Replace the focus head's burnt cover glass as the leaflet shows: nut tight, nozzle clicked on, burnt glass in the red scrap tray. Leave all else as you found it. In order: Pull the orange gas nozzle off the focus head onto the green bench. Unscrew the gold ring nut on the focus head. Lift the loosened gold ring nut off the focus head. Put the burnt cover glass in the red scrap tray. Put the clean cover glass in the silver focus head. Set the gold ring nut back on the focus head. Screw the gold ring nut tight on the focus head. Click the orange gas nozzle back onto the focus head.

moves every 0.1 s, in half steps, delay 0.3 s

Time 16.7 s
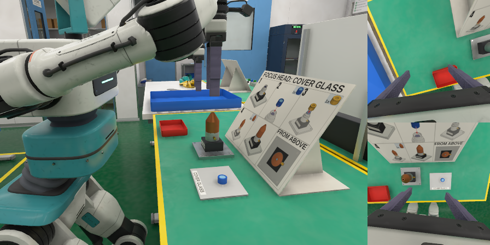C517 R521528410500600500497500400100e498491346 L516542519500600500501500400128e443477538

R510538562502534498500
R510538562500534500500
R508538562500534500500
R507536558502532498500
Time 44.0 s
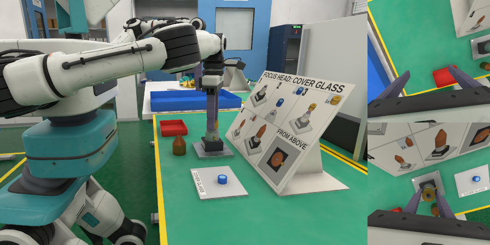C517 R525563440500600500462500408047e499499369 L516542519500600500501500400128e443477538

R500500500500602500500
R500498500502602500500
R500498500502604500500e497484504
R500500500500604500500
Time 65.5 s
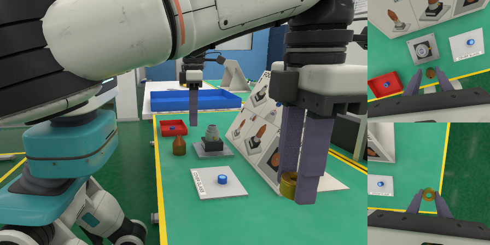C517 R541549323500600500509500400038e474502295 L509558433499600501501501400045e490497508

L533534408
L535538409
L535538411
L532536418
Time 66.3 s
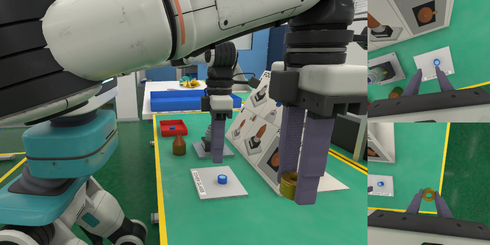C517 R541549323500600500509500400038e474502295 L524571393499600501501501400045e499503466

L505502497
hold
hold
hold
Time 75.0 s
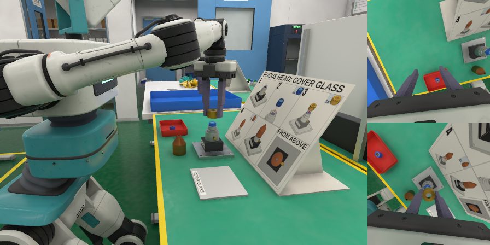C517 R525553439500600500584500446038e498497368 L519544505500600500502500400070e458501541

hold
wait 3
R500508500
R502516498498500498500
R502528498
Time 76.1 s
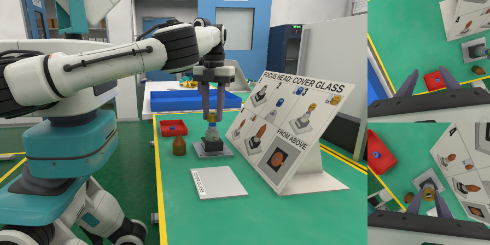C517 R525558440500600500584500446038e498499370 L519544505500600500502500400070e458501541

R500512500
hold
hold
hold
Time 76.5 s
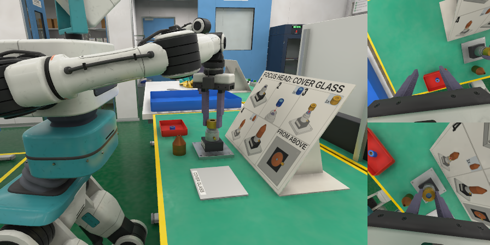C517 R525562440500600500584500446038e499502370 L519544505500600500502500400070e458501541

R500504498500530500500
R500504498500562500500
R500504498500584500500
R500504498500598500500
R500504498500604500500
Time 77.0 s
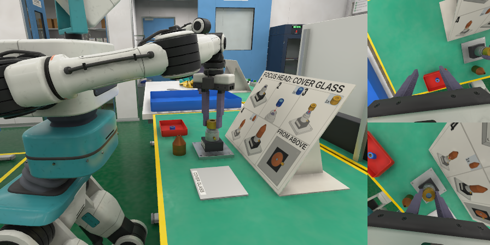C517 R525562440500600500579500439038e499502370 L519544505500600500502500400070e458501541

R500504498500606500500
R500504498500606500500e498488500
R500504498500604500500
R500504498500604500500
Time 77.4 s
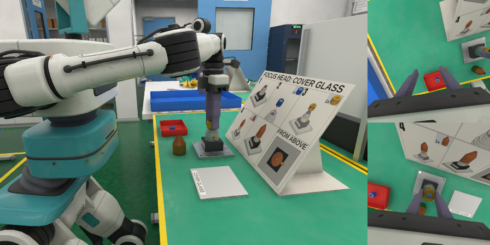C517 R525562440500600500521500402038e499501370 L519544505500600500502500400070e458501541

R500504498500604500500
R500504498500604500500
R500504498500606500500
R500504498500606500500
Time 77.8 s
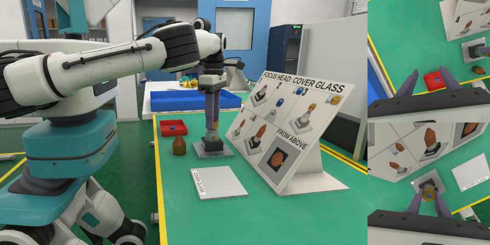C517 R525562440500600500445500417038e498499370 L519544505500600500502500400070e458502541

R500504498500604500500
R500504498500604500500
R500504498500604500500
R500504498500604500500
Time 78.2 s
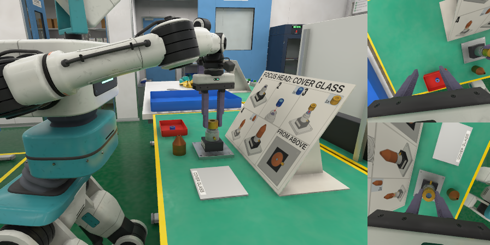C517 R525562440500600500402500481038e498497370 L519544505500600500502500400070e458501541

R500504498500606500500
R500504498500606500500
R500504498500604500500e494482497
R500504498500604500500
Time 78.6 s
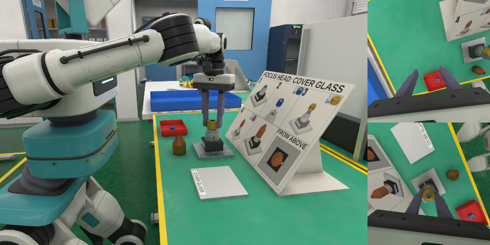C517 R525562440500600500417500556038e497495370 L519544505500600500502500400070e458501541

R500504498500604500500
R500504498500604500500
R500504500500604500500
R500504500500604500500
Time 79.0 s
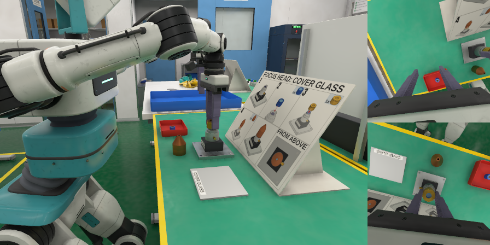C517 R525562440500600500482500598038e496492371 L519544505500600500502500400070e458501541

R500504500500606500500
R500504500500606500500
R500504500500602500500
R500504500500590500500
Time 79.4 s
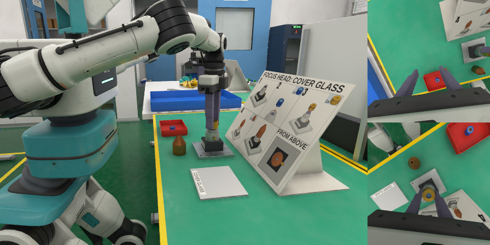C517 R525563440500600500557500582038e495489371 L519544505500600500502500400070e458501541

R500504500500574500515
R500504500500548500508
R500504500500522500500
R500504500500508500500
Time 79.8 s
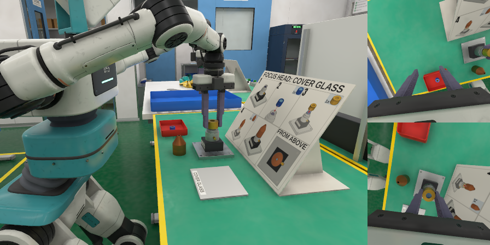C517 R525563440500600500598500521038e494486372 L519544505500600500502500400070e458501541

hold
hold
hold
hold
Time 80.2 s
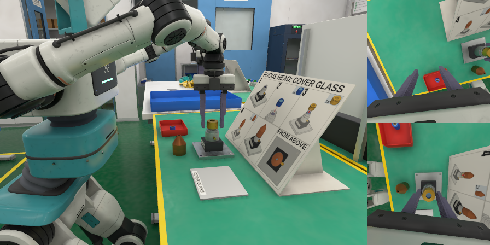C517 R525563440500600500600500498053e493485372 L519544505500600500502500400070e458501541

hold
R500500500500470500500
R500500500500436500500
R500500500500414500500
R500500500500402500500
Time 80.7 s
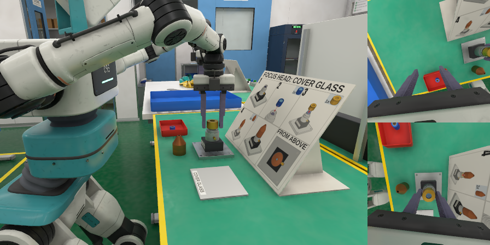C517 R525563440500600500600500501046e493485372 L519544505500600500502500400070e458501541

R500500500500398500500
R500502500500398500500
R500502500500398500500
R500500500500396500500
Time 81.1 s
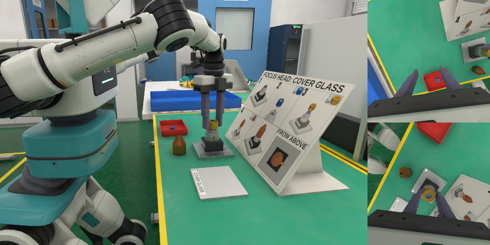C517 R525563440500600500577500564046e495488371 L519544505500600500502500400070e458501541

R500500500502396500500
R500500500502396500500
R500500498500396498500
R500500500500398498500
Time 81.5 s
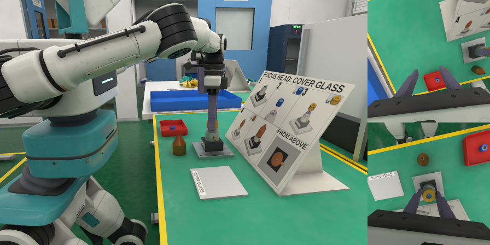C517 R525563440500600500509500600046e496492371 L519544505500600500502500400070e458501541

R500500500500398500500
R500500500500396500500
R500500500500396500500e500502500
R500500500500396500500
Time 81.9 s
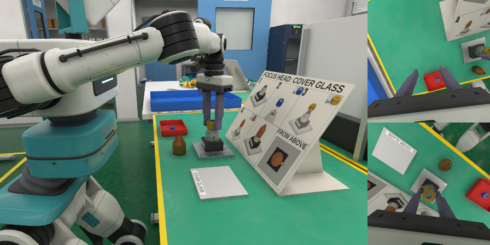C517 R525563440500600500435500576046e497495370 L519544505500600500502500400070e458501541

R500500500500396500500
R500502500500398500500
R500502500500398500500
R500500500500396500500
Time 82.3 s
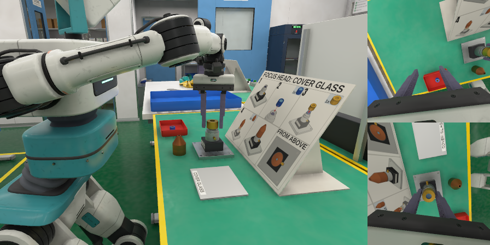C517 R525563440500600500400500506046e498496370 L519544505500600500502500400070e458501541

R500500500500396500500
R500500500500398500500
R500500500500398500500
R500500500500396500500
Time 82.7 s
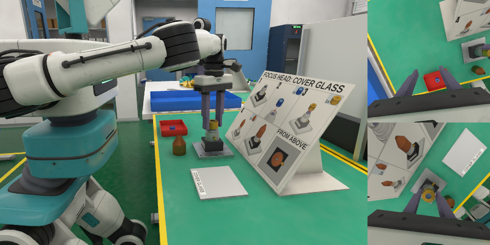C517 R525563440500600500425500433046e498499370 L519544505500600500502500400070e458501541

R500500500500396500500
R500500500500396500500
R500500500500396498500
R500500500500400498500
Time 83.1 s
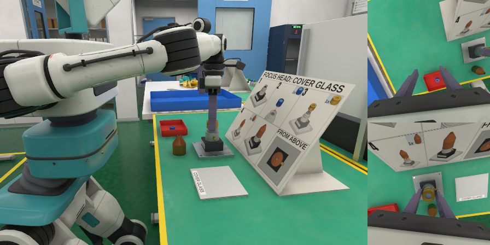C517 R525563440500600500495500400046e499500370 L519544505500600500502500400070e458501541

R500500500500410500500
R500500500498426500478
R500500500498454500500
R500500500500480500500
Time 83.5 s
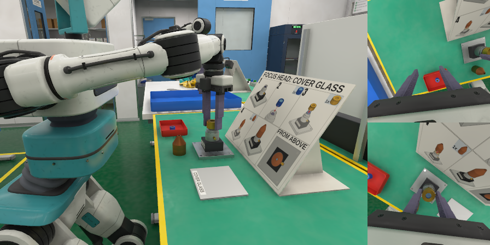C517 R525563440500600500566500425046e499502369 L519544505500600500502500400070e458501541

R500500500500494500500
R500500500500504500500
R500500500500530500500
R500500500500560500500
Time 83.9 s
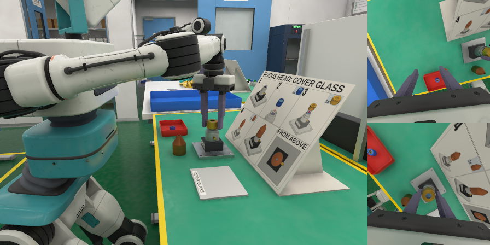C517 R525563440500600500585500448046e499503370 L519544505500600500502500400070e458501541

R500500500500584500500
R502500500500598500500
R502500500500602500500
R502500498500604500500
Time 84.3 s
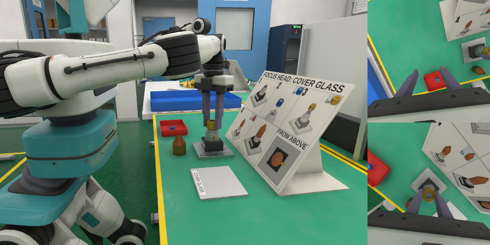C517 R525563440500600500565500424039e499502370 L519544505500600500502500400070e458501541

R502500498500604500500
R502500498500604500500e498488500
R502500498500604500500
R502500498500604500500
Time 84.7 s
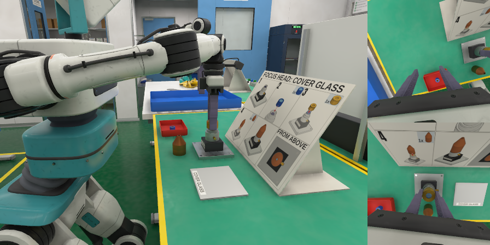C517 R525563440500600500492500400039e499501370 L519544505500600500502500400070e458501541

R500500498500604500500
R500500498500604500500
R500500498500604500500
R500500498500604500500
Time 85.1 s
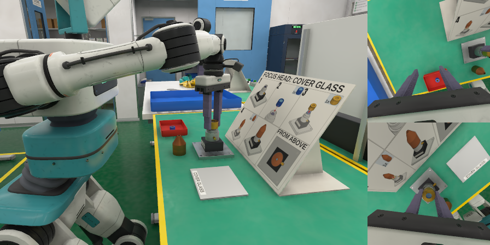C517 R525563440500600500424500436039e498499370 L519544505500600500502500400070e458501541

R500500498500604500500
R500500498500604500500
R500500498500604500500e496484499
R498500498500604500500
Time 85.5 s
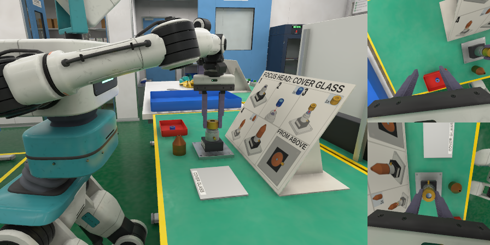C517 R525563440500600500400500510039e498498370 L519544505500600500502500400070e458501541

R498500498500604500500
R498500498500602500500
R498500498500602500500
R498500498500604500500
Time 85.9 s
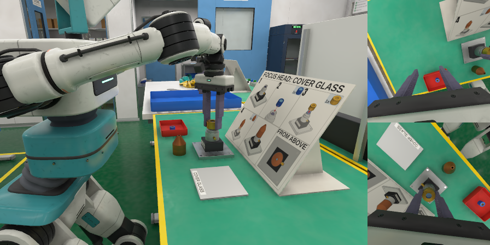C517 R525563440500600500438500578039e497495370 L519544505500600500502500400070e458501541

R498500498502604500500
R498500500502604500500
R498500500502604500500
R498500500502604500500
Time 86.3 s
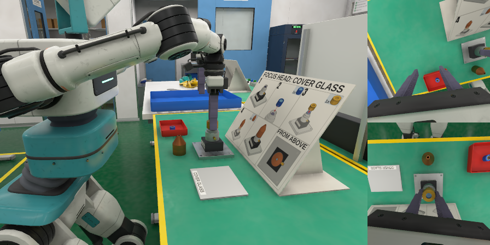C517 R525563440500600500512500599039e497492370 L519544505500600500502500400070e458501541

R500500500502602500500e491478505
R500500500502600500500
R500500500500590500500
R500500500500574500514
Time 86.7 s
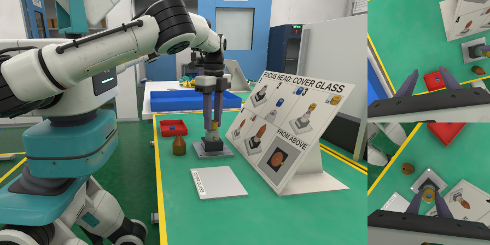C517 R525563440500600500579500561039e495489371 L519544505500600500502500400070e458501541

R500500500500546500508
R500500500500522500500
hold
hold
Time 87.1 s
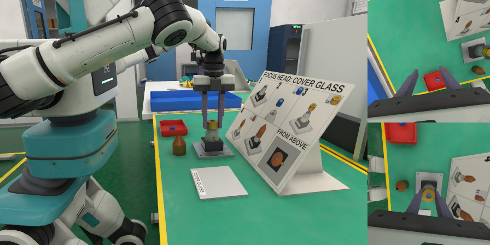C517 R525563440500600500600500504039e494485372 L519544505500600500502500400070e458501541

hold
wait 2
R500500500500470500500
R500500500500436500500
R500500500500414500500
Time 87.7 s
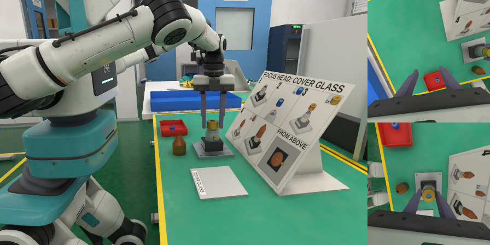C517 R525563440500600500600500498047e493485372 L519544505500600500502500400070e458501541

R500500500500402500500
R500500500500398500500
R500500500500398500500
R500500500500396498500
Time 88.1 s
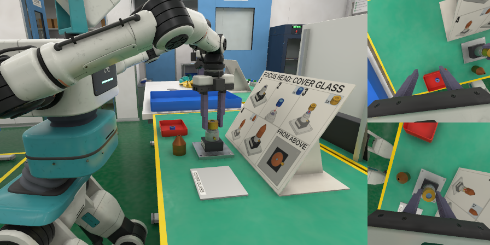C517 R525563440500600500588500547047e494487372 L519544505500600500502500400070e458501541

R500500500500396498500
R500502500500396500500
R500500500500398500500
R500500500500398500500
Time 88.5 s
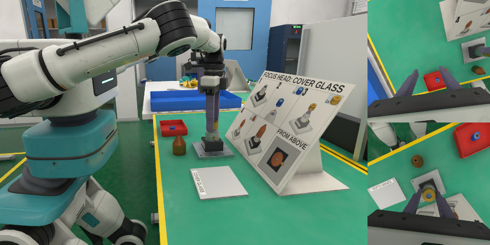C517 R525563440500600500528499596047e496491370 L519544505500600500502500400070e458501541

R500500500500396500500
R500500500500396500500
R500500500500396500500
R500500500500398500500
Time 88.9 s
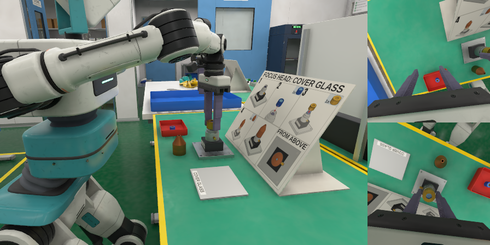C517 R525563440500600500451500587047e497494370 L519544505500600500502500400070e458501541

R500500500500398500500
R500502500500396500500
R500500500500396500500
R500500500500396500500
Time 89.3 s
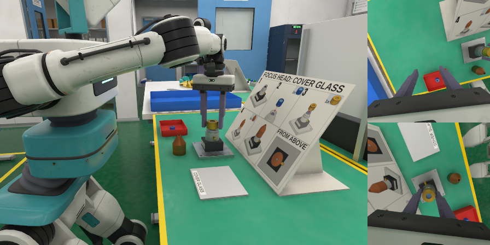C517 R525563440500600500404500527047e498497370 L519544505500600500502500400070e458501541

R500500500500396500500
R500500500500398500500
R500500500500398500500
R500500500500396500500
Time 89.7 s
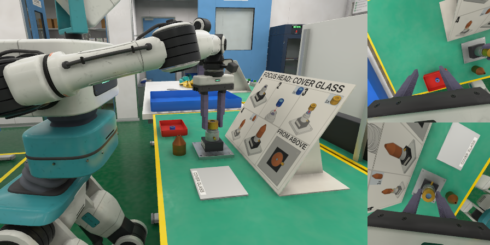C517 R525563440500600500414500449047e498499370 L519544505500600500502500400070e458501541

R500500500500396500500
R500500500500396500500
R500500500500396500500
R500500500500398500500
